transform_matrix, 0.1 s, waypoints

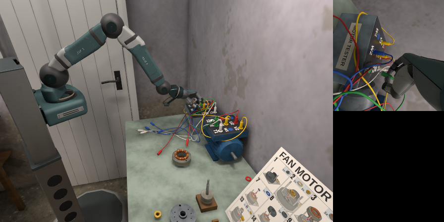R 629 -387 160, 24 -77 -59, 97 21 11, 0, tips 17 36 106, 19 56 108, 7 45 63. Base. Camera -112 -967 657, 56 67 -49, 75 -66 -3
matrix: -0.041 0.971 0.236 0.629 0.597 0.213 -0.773 -0.387 -0.801 0.109 -0.589 0.160; gripper: 0.000; thumb: 0.017 0.036 0.106; index: 0.019 0.056 0.108; middle: 0.007 0.045 0.063
base: 0.000 0.000 0.000

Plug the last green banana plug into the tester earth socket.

matrix: -0.043 0.971 0.234 0.628 0.595 0.213 -0.775 -0.388 -0.803 0.106 -0.587 0.136; gripper: 0.001; thumb: 0.019 0.052 0.097; index: 0.022 0.041 0.098
base: 0.000 0.000 0.001
